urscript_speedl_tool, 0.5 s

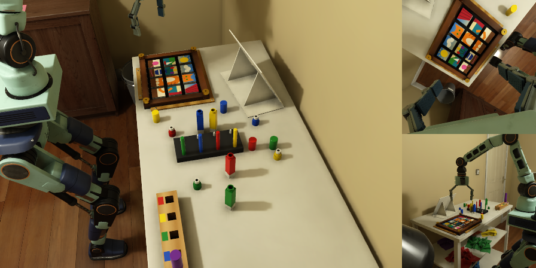R -216 704 1211, 0 100 0, -51 0 -86, 138. Base. Camera 1730, -3 73 68, 100 4 0

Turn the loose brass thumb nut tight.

speedl(in_tool([0.000, 0.000, 0.000, 0.00, 0.00, 0.00]), a=5)
rq_move(0)
set_base([0.006, 0.000, 0.001])
